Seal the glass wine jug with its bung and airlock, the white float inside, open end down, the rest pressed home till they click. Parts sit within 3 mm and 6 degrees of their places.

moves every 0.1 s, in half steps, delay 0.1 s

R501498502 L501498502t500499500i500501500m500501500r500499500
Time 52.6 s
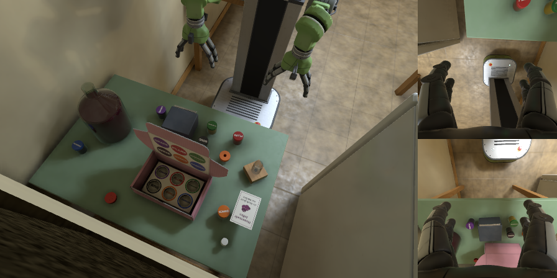C561 R490672437500600500593500463126t518426647i518574647m482574647r482426647e515637505 L573672402500600500407500537126t518574647i518426647m482426647r482574647e605636468

R500500500t500506500i500494500m500494500r500506500 L502504499500490500500t500494500i500506500m500506500r500494500
R499504498t500512500i500489500m500489500r500511500 L503512493500476500500t500488500i500512500m500512500r500488500
R498508494t500511500i500489500m500489500r500511500 L504520488500466500500t500489500i500512500m500512500r500488500
R496510491t500509499i500490499m500490499r500510499 L504520485500462500500t500491500i500511500m500511500r500489500
R496512488t500506500i500489500m500489500r500511500 L504520485500462500500t500494500i500511500m500511500r500489500
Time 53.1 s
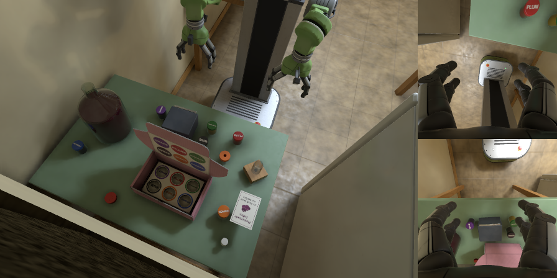C561 R490673436500600500593500463108t518438647i518562647m482562647r482438647e514638504 L574675401500600501402500520107t518562647i518439647m482439647r482561647e604638466

R494510487t500505500i500489500m500489500r500511500 L504518485498462501500t500495500i500511500m500511500r500489500e498512490
R491508484t500506500i500488500m500488500r500512500 L506516484498462501500t500495500i500511500m500511500r500489500e499504491
R487506482t500507500i500489500m500489500r500511500 L507514483500462500500t500493500i500511500m500511500r500489500e498502490
R485502479t500508500i500489500m500489500r500511500e491494480 L507514483499462498500t500492500i500511500m500511500r500489500e498504487
R484500477t500508500i500488500m500488500r500512500 L507514483499462498500t500491500i500512500m500512500r500488500e498504490
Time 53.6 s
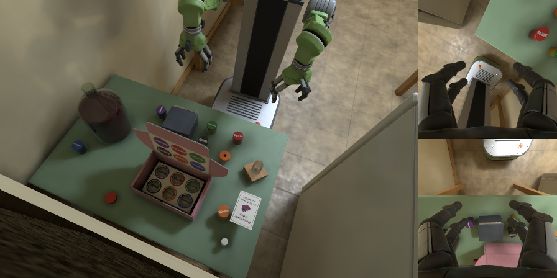C561 R487676432500600500593500463082t518448647i518546647m482546647r482454647e513640500 L575680396500600501401500486082t518552647i518455647m482455647r482545647e603641463

R481494477t500508500i500488500m500488500r500512500 L509512481498462501500t500491500i500512500m500512500r500488500e499502488
R479492478t500509500i500495500m500495500r500505500 L509514481498462501500t500491500i500512500m500512500r500488500
R478486476t500509500i500495500m500495500r500505500 L508512480498464501500t500492500i500511500m500511500r500489500
R479484478t500511500 L509510479500464500500t500490500i500506500m500506500r500494500
R478480479t500504499i500490498m500490498r500510498 L511510480500462500500t500488500i500504500m500504500r500496500
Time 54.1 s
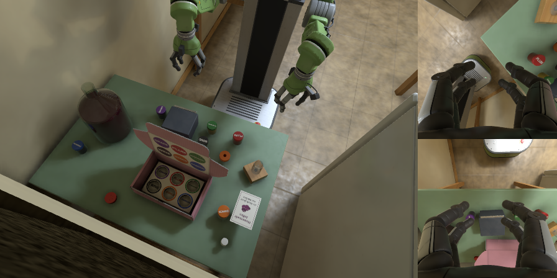C561 R482674425500600500593500463056t518462647i518534647m482534647r482466647e509637493 L577683390499600500411500454051t518539647i518472647m482472647r482528647e603643460

R479480481t500517496i500472492m500472492r500528492 L511510480499460498500t500495499
R480478482t500501500i500499500m500499500r500501500 L511508480499462498500t500490497i500517495m500517495r500483495
R479478483t500500501i500508502m500508502r500492502 L511506480498462501500t500497500i500501500m500501500r500499500
R479476483 L511506480498462501500t500492499i500510497m500510497r500490497
R479476483i500508501m500508501r500492501 L512506479500462500500t500500501i500492502m500492502r500508502
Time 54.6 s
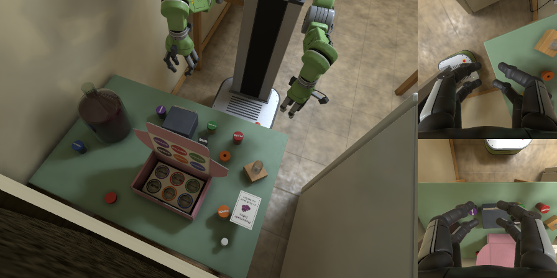C561 R476669420500600500593500463042t518469646i518527646m482527646r482473646e506633487 L579686385499600500432500426030t518526646i518481645m482481645r482519645e602645455

R480474485 L511506478500462500500
R480474485 L511506478500460500500
R480476485e486472480 L511506480500462500500
R481478487e487472482 L511504480499462498500
R481478487 L512504479497462500500
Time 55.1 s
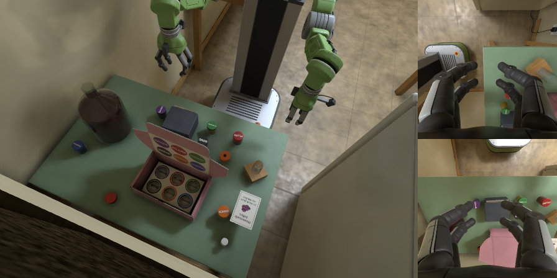C561 R471663415500600500593500463048t518468647i518532647m482532647r482468647e502627481 L582688379500600501461501408035t518526646i518475647m482475647r482525647e602647450

R482482488 L512504479498464501500
R481486491 L512502479500464500500
R481492491 L512504479500464500500
R485500493 L512502479500464500500
R489508495e497496495 L512502479500462500500
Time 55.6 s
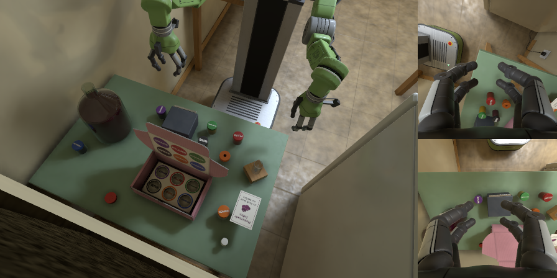C561 R466660412500600500593500463048t518468647i518532647m482532647r482468647e499622477 L585689373499600501494501400036t518526646i518474647m482474647r482526647e602648445

R494512499 L514502478499460498500
R498512501 L514502478497460500500
R501508502 L513502481498462501500
R501506502e501498502 L513502481500462500500
R501504502e501494502 L512502479500462500500e500496486
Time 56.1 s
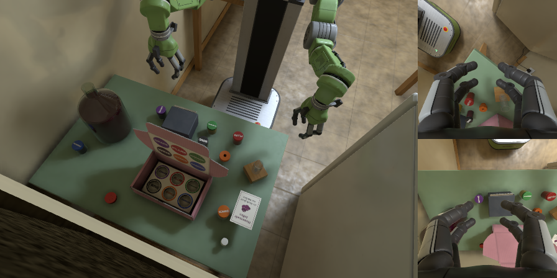C561 R465663411500600500593500463048t518468647i518532647m482532647r482468647e498623477 L588690367499600500528501404036t518526646i518474647m482474647r482526647e603649440

L512502479500462500500
L512506482500464500500
L511510485499464498500
L508508490497474500500
L504502495498488501500
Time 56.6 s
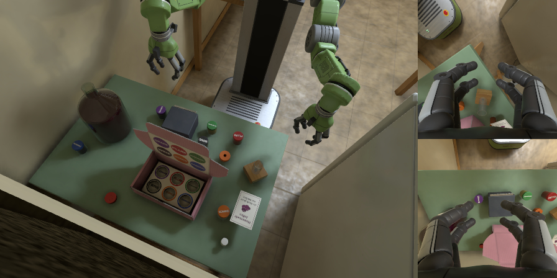C561 R465664411500600500593500463048t518468647i518532647m482532647r482468647e498622477 L591692361500600501558500419036t518526646i518474647m482474647r482526647e603649435

L501500502
L500498503500500500500
hold
hold
hold
R501498504 L501498504
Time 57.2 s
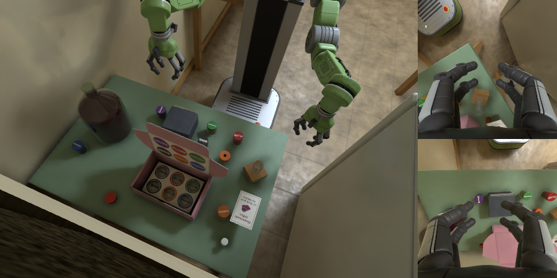C561 R465664411500600500593500463048t518468647i518532647m482532647r482468647e498622477 L591692361500600500560500420036t518526646i518474647m482474647r482526647e603649435

hold
hold
hold
hold
B504499500
B510497500
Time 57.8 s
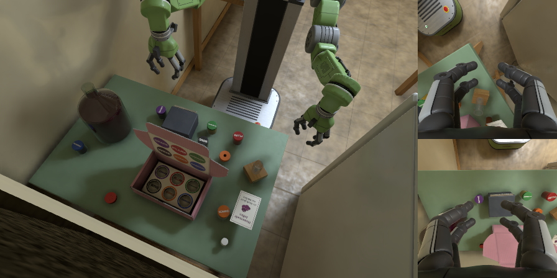C561 R465663411500600500593500463048t518468647i518532647m482532647r482468647e498622477 L591692361500600500560500420036t518526646i518474647m482474647r482526647e603649435

B517494500
B524492500
B530491500
L497498500 B536489499
B541487499
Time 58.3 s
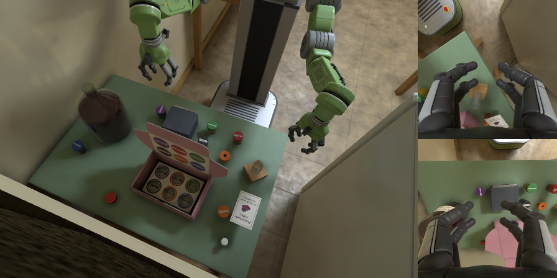C561 R457664402500600500593500463048t518468647i518532647m482532647r482468647e492622469 L584692352500600500560500420036t518526646i518474647m482474647r482526647e597649427

B546485500
B549484500
B553483500
B555483499
B557482499
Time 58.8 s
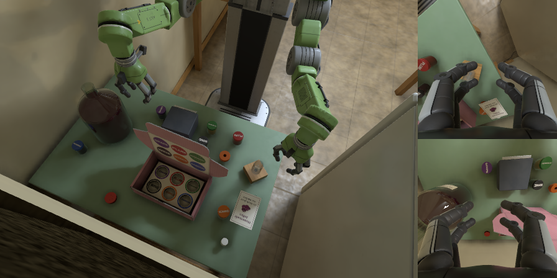C561 R440663382500600500593500463048t518468647i518532647m482532647r482468647e476622450 L567692332500600500560500420036t518526646i518474647m482474647r482526647e581649408

R501500502 B557482499
B557482500
B555483500
B554483500
B551484499
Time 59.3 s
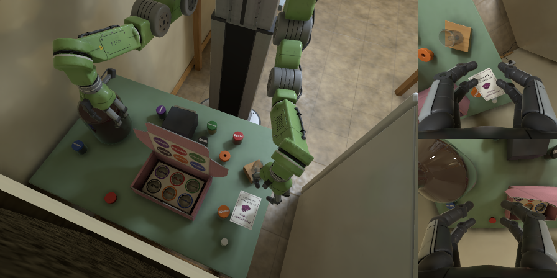C561 R421664359500600500593500463048t518468647i518532647m482532647r482468647e457622427 L547692308500600500560500420036t518526646i518474647m482474647r482526647e561649385

B548485499
B543486500
B538488500
B533490500
B527491499
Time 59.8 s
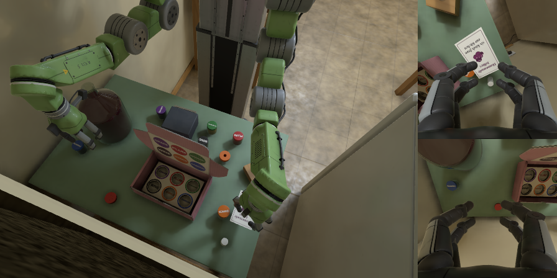C561 R405664340500600500593500462048t518468647i518532647m482532647r482468647e441622408 L532693290500600500560500420036t518526646i518474647m482474647r482526647e545649366

B520493500
B513496500
hold
hold
hold
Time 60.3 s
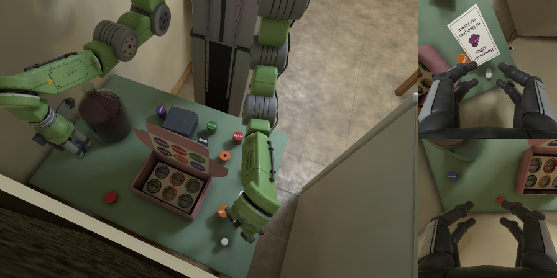C561 R400664334500600500593500462048t518468647i518532647m482532647r482468647e435622401 L526692284500600500560500420036t518526646i518474647m482474647r482526647e539649358

hold
hold
hold
R501516492500502500500 L482510488
R508534484 L464520477
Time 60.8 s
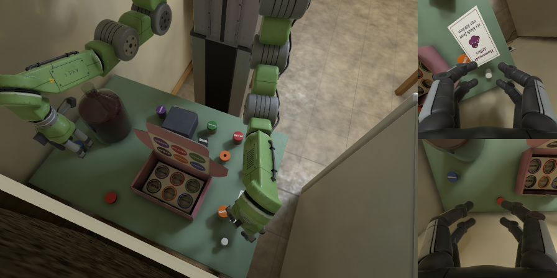C561 R400664334500600500593500462048t518468647i518532647m482532647r482468647e434622401 L527692284500600500560500420036t518526646i518474647m482474647r482526647e539649358

R514556475500504500500 L444522459
R517570466500506500500 L432524445
R519582462498508501500 L436540448
R518590460498508501500 L449556460497500500500
R519592462497508500500 L473554480
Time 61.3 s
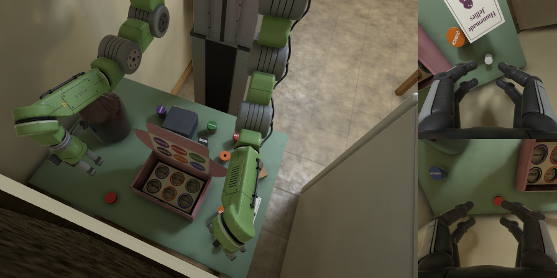C561 R404681326500600501591500458048t518468647i518532647m482532647r482468647e435631396 L512702272500600502560501420036t518526646i518474647m482474647r482526647e532645347

R519590462497508500500 L491536494
R521590463498510501500 L502520503
R521588463497510502500 L502508503
R516582467496508501500 L502504503
R514572471496506501500
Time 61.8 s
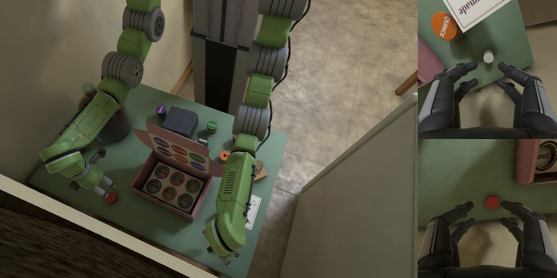C561 R409705316500600502587501451048t518468647i518532647m482532647r482468647e436639388 L510709270500600500560500420036t518526646i518474647m482474647r482526647e530644345

R509554479497504500500
R506536488
R504516495498502501500
hold
hold
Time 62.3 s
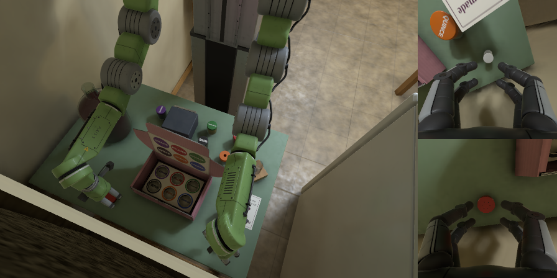C561 R411716311500600501586500448048t518468647i518532647m482532647r482468647e435640383 L510709270500600500560500420036t518526646i518474647m482474647r482526647e531645345

hold
R500498503 L502512503
L503526505
L503536505
L502536503
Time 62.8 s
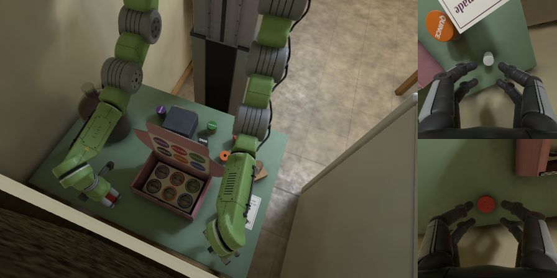C561 R411715311500600501586500448048t518468647i518532647m482532647r482468647e436640384 L510712271500600500560500420036t518526646i518474647m482474647r482526647e531645345

L501532504
L500524503498500501500
L500512503
hold
hold
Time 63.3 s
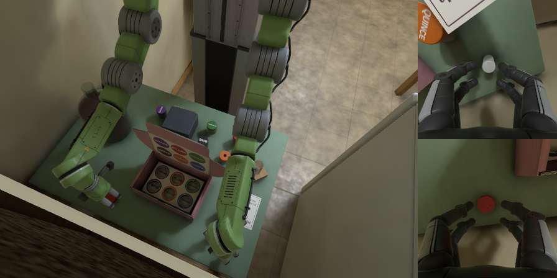C561 R411715311500600501586500448048t518468647i518532647m482532647r482468647e436640384 L511720271500600500560500420036t518526646i518474647m482474647r482526647e531645345

hold
Lt500496500i500505500m500505500r500495500
hold
Lt500496500i500505500m500505500r500495500
Lt500496500i500504500m500504500r500496500
Lt500499500i500502499m500502499r500498499
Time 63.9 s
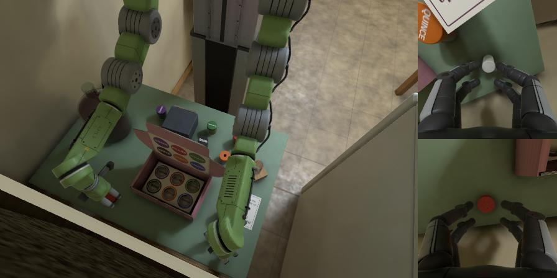C561 R411715311500600501586500448048t518468647i518532647m482532647r482468647e436640384 L511719271500600500560500420026t518521646i518480647m482480647r482520647e531645345

Lt500497499i500506498m500506498r500494498
Lt500501500i500501500m500501500r500499500
Lt500497499i500504499m500504499r500496499
hold
hold
L502488503t500498500i500503499
